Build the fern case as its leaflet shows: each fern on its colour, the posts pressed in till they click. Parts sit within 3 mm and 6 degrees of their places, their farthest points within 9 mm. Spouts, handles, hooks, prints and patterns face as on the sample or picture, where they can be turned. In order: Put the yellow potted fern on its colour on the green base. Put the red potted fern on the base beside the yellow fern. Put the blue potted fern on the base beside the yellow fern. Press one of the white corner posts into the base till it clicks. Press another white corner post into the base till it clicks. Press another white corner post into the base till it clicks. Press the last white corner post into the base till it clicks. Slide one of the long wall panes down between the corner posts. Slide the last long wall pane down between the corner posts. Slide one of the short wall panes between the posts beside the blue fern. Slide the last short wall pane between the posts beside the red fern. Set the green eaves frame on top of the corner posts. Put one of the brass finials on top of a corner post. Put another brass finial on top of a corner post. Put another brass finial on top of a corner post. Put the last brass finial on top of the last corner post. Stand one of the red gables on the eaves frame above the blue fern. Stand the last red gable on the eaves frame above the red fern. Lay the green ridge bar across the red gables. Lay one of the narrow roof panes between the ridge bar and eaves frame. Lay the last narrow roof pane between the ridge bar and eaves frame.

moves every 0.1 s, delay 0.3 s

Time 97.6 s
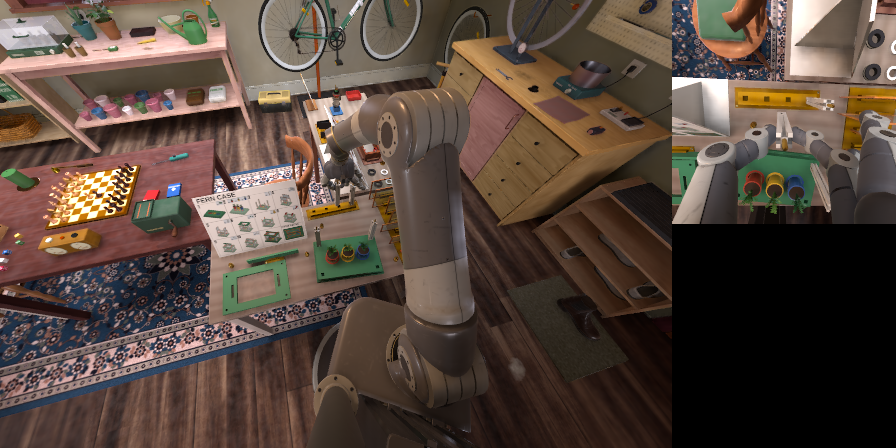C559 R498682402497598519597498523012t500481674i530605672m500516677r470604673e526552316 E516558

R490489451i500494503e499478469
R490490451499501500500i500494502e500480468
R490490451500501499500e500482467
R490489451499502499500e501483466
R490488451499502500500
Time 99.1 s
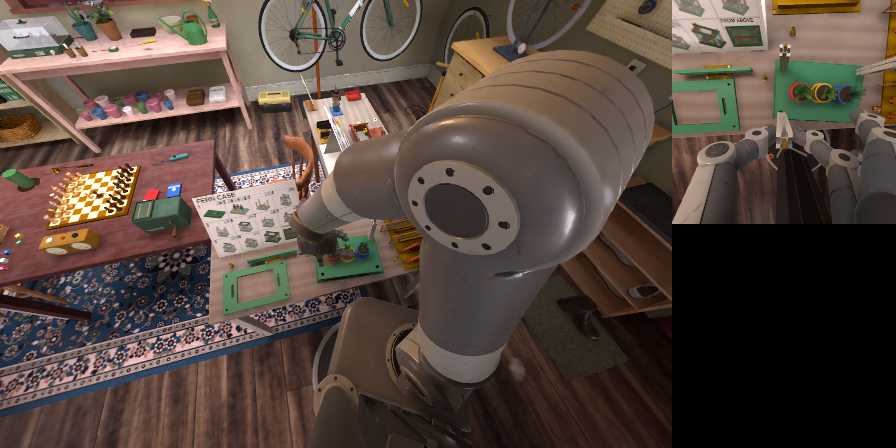C559 R483679327499598518599498515012t500481674i530594676m500516676r470606672e520529275 E516558

R501508500
R500502500
hold
hold
hold
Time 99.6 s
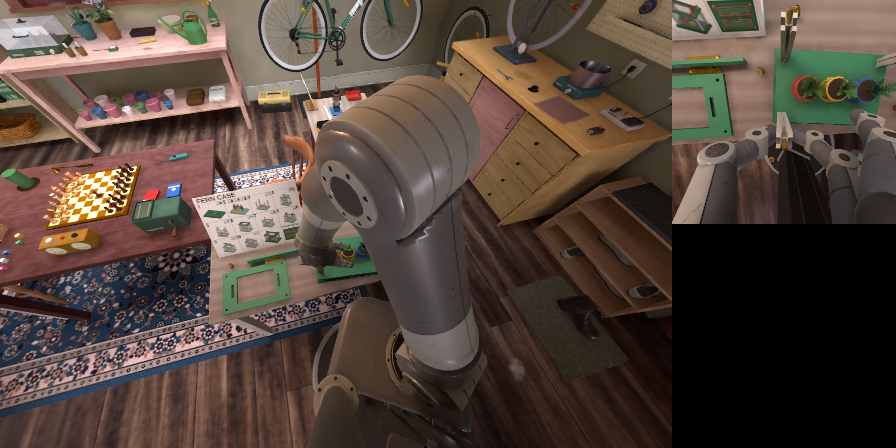C559 R483694326500598518599498514012t500481674i530594676m500516676r470606672e508535282 E516558

R501503500500500499500
R501506499499501498500
R500507499
R499506500
R500506499
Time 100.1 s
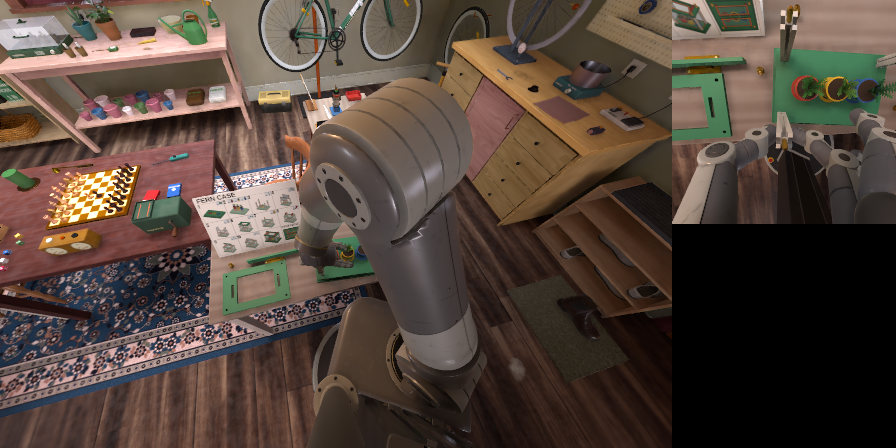C559 R483695326501598518599497514012t500481674i530594676m500516676r470606672e506536282 E516558

R501505499
hold
hold
R500500500
hold
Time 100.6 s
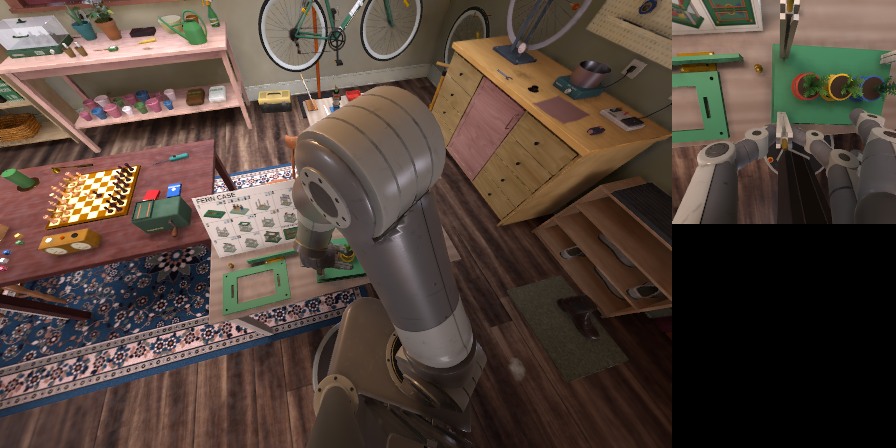C559 R483699325501598517599496513012t500481674i530594676m500516676r470606672e503538284 E516558

hold
R500503500
R500506500
R500508500
R501508500
R501511499
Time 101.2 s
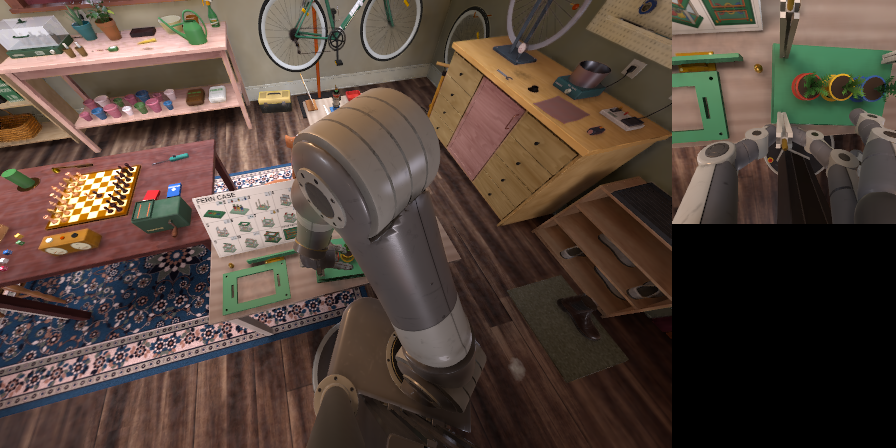C559 R482700325501598517599496513012t500481674i530594676m500516676r470606672e502539284 E516558

R500513500
R500516500
R501517500
R501515501
hold
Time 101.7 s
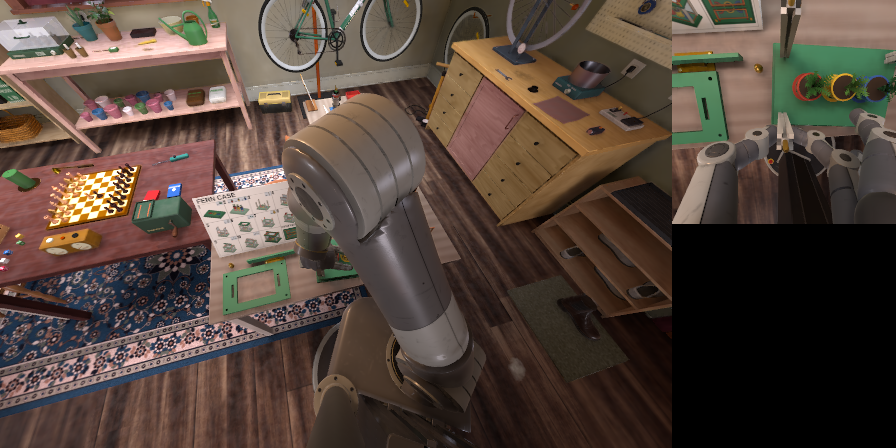C559 R482701326501598518599497513012t500482673i530594676m500517676r470606672e500540285 E516558

hold
R501508501
R501503501
R501500501
R501497500
R500497500
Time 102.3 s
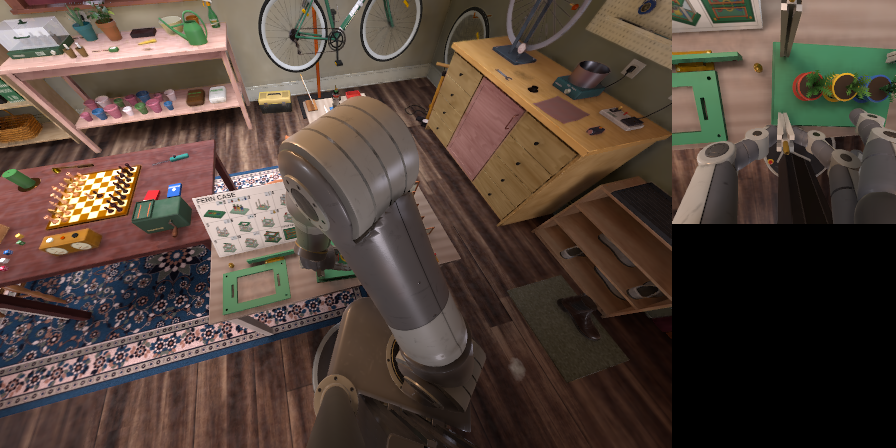C559 R482702326501598518599497513012t500482673i530594676m500517675r470606672e499541285 E516558

hold
R500498500
hold
Rt500517493m500474488
Rt500506498m500491497r500501500
R500499500t500499500m500501500
R500500500t500498500m500502500
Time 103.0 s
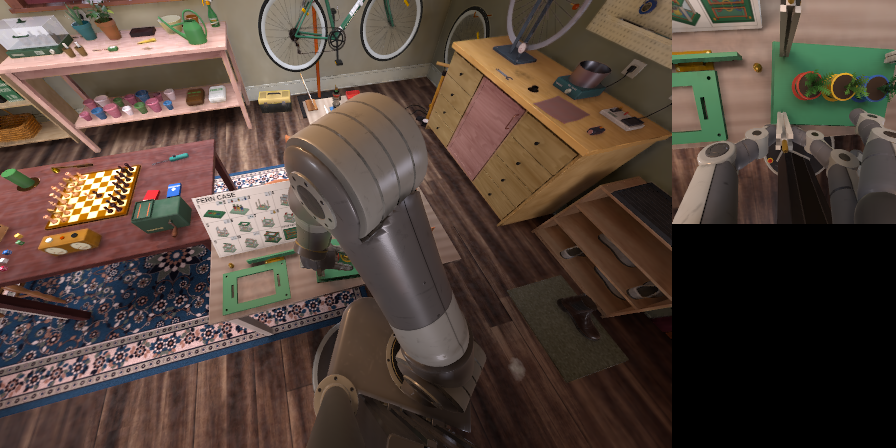C559 R483701325502598517599496513012t500481674i530594676m500516676r470606672e501540285 E516558

Rt500497500m500503500r500500501
hold
R501498500t500498500i500504498m500502500r500502499
R501491500t500498500i500512494m500503500r500507495
R500483500t500498500i500516492r500511492
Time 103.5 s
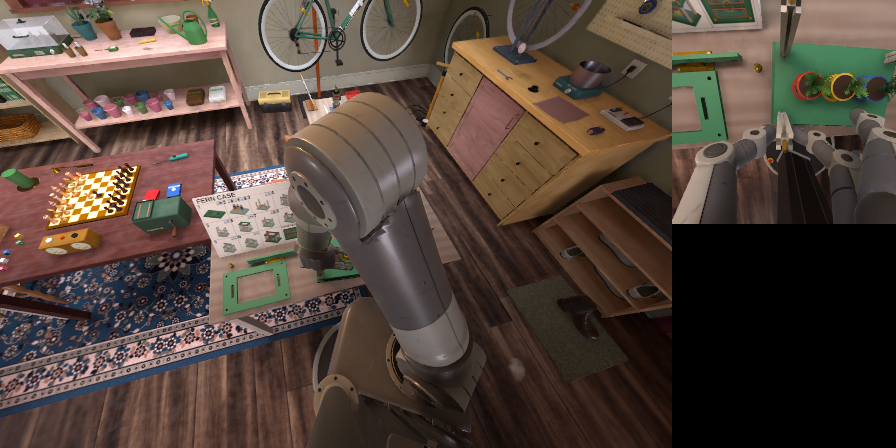C559 R483701325501598517599496513019t500477675i530594676m500520677r470607671e500540285 E516558

R500471499t500498501i500520488m500503501r500508494
R501462500500498499500t500498501r500512490
R502459501499489499500i500511492r500511491
R502461503498480498500i500508494m500501500
R503466509498476497500t500499500i500506495r500509492
